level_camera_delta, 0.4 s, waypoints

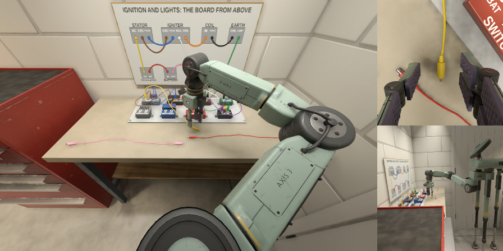R 25 386 447, 0 100 -1, 66 0 75, 49. Base. Head 0 43. Camera 440, 0 68 73, 100 0 0

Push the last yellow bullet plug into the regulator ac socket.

R502534501501503501477 B500500500
